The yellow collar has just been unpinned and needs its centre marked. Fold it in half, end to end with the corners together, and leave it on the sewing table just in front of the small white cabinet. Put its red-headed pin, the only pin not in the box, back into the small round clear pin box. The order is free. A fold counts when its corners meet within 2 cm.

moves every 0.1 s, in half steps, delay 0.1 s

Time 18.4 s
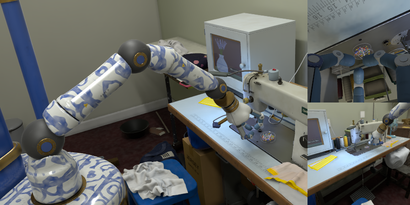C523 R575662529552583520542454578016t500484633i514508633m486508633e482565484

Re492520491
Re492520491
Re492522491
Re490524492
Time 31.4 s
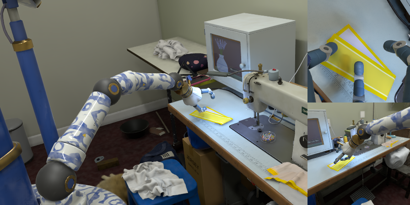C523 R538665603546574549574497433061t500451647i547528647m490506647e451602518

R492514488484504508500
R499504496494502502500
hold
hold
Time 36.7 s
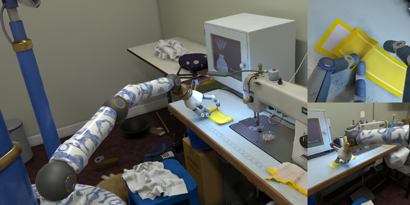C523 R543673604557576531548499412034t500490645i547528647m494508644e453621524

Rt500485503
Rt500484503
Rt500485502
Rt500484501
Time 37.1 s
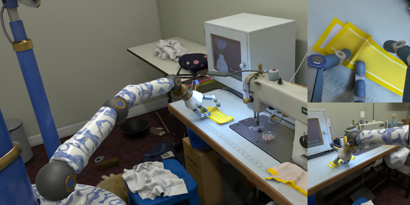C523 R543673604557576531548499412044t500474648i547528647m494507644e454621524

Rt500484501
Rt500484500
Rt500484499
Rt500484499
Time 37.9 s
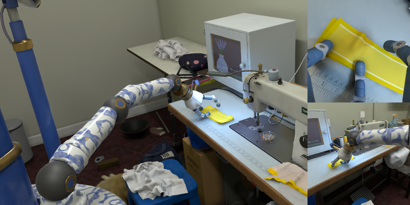C523 R543673604557576531548499412065t500443647i547528647m494506643e454621524

R502454503500496500500
R506452506506484494500
R507462507509474489500
R507474507509476489500
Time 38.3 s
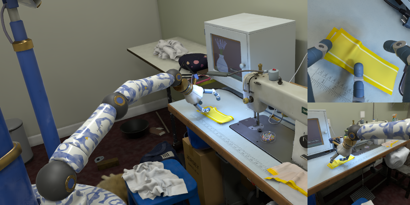C523 R544665606556574537555500417069t500442647i547528647m487507646e454617523

hold
R500498500
hold
hold
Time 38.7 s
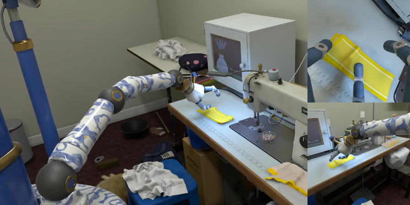C523 R544663606556570544562500421070t500442647i547528647m487507647e452611521

R505488504504488495500
R507474507508476490500
R509470506509472489500
R506472508511474491500
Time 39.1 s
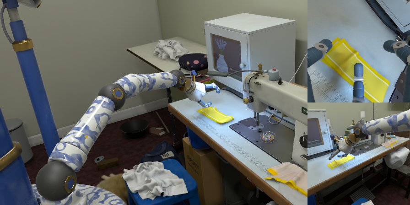C523 R545659608553566553571500429070t500442647i547528647m487507647e454607519

R503482505507484493500
hold
hold
hold
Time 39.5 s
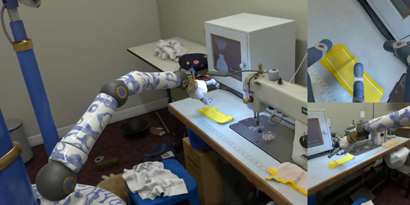C523 R545656609550561561577500437070t500442647i547528647m487507647e457603515

hold
Rt500497501i503502501m492505504
Rt500489501i511506501m473516506
Rt500483501i517510501m456526503
Rt500483500i518510500m452528497
Rt500488499i514508499m465520494
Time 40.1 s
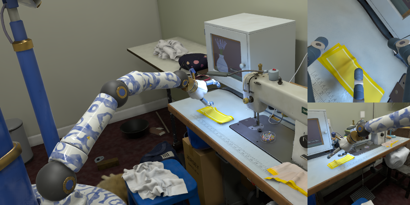C523 R545656609550561561577500437102t500431648i557533648m464521653e457603515

Rt500493498
hold
Rt500498499i500500499
hold
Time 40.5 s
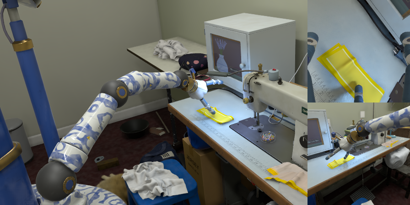C523 R545656609550561561577500436142t500419647i571541647m430540647e457603515

R501498504
R501492523507498496500
R500488543512496492500
R501486549512496490500
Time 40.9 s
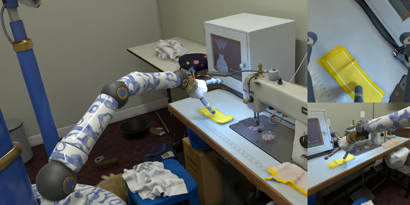C523 R546655612551559562578500437142t500418646i570541646m429541647e458604515

R500488548514496488500
R499500539511496491500
R502514528507496496500
R501520516503498498500
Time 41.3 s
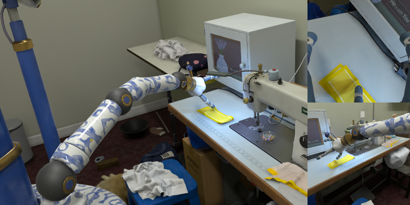C523 R546653622553550569579500439142t500418646i571541646m429541647e459613518

R500520507
R499516506
R499514503
hold
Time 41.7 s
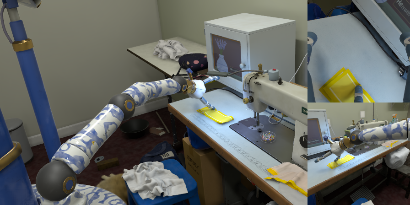C523 R546657624553549570580500440142t500418646i571541646m429541647e460618519

R500498500
R500486500
R498476494
R496480476498500501500
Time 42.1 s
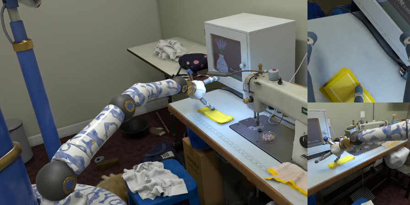C523 R546657625553549570580500440142t500418646i571541646m429541647e460618519

R494492458497502502500
R491500451498504504500
R490504449496504505500
R492506455495504503500
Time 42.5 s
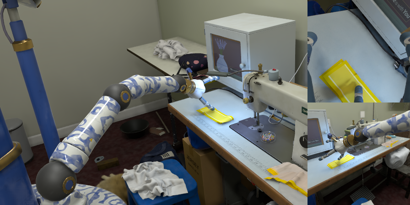C523 R545654618553550569579500439142t500418646i571541646m429541647e459605515

R491504465497502502500
R495504482
R498500494
R500500500498500501500
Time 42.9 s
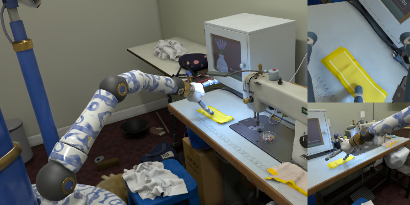C523 R543656609553552567578500438142t500418646i571541646m429541647e458597510

hold
hold
R500506500
R500512500
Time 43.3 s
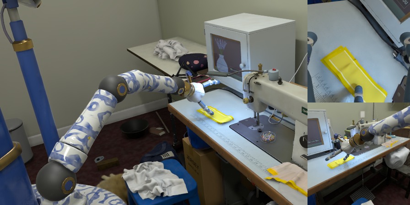C523 R543656609553553566578500438142t500418646i571541646m429541647e458597511

R502514499
R501510497
R499506498
R500502500
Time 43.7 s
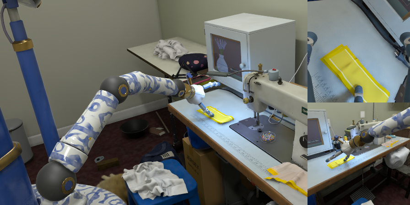C523 R543658609553553566578500438142t500418646i571541646m429541647e459598511

R502502506502500499500m499500499
R503500512505500497500
R505500518508500494500
R508498526512498492500
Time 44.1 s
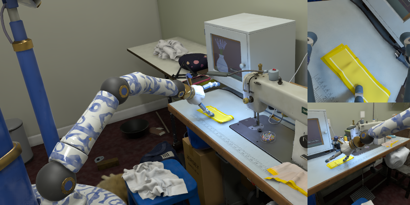C523 R543659611554551567578500438142t500418646i571541646m431541647e459599511

R507498532514496488500m497500499
R508498533514498488500
R507500536515498490500
R507500536517498489500m497500499
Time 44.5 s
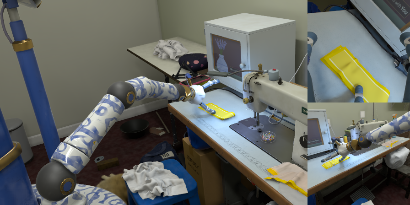C523 R544658616556543571579500439142t500418646i571541646m430541647e464604511

R509500535517498489500m496500499
R509500535516496487500
R509500535516496487500
R510502534517498489500m495499498
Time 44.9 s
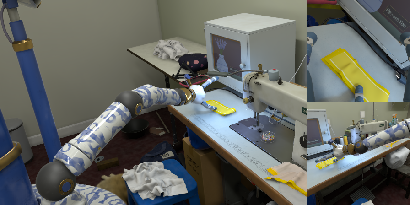C523 R546657625558529576580499440142t500418646i571541646m431542647e469614511

R508502533515498490500
R507502529513498491500m495499498
R505502523512498492500m494500498
R503504515
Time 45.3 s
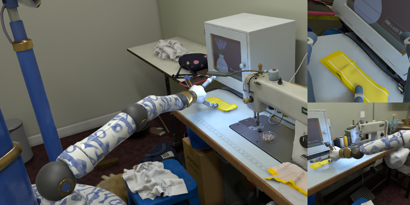C523 R548657632558516579581499441142t500418646i571541646m430541647e470628514

R500502507506500498500
R499502503
Rm494500498
hold
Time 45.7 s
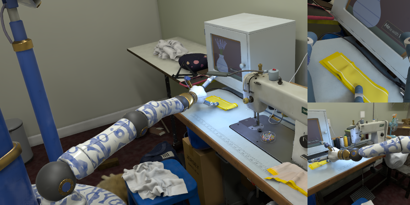C523 R548657634559512580581500441142t500418646i571541646m430541647e469634515

R499498503
R498478501m493501498
R492458498498498501500
R470454487493496504500m499500499
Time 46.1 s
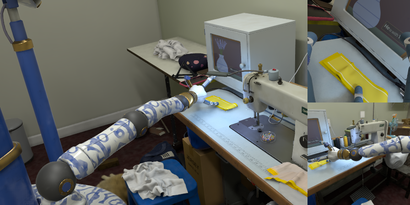C523 R548655634559512580581500441142t500418646i571541646m426541646e469633515

R445464474489496509500m504500501
R432474463488496510500m505500501
R430480463485496510500m503500501
R430482463485494510500
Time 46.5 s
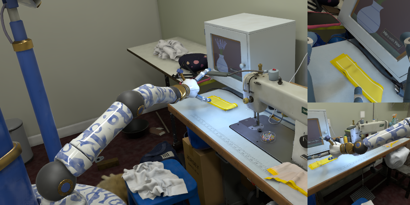C523 R537647629555520581582500443142t500418646i571541646m427541646e469609509

R435484466488494510500
R461490478490498507500
R487496494495500503500
R498500501
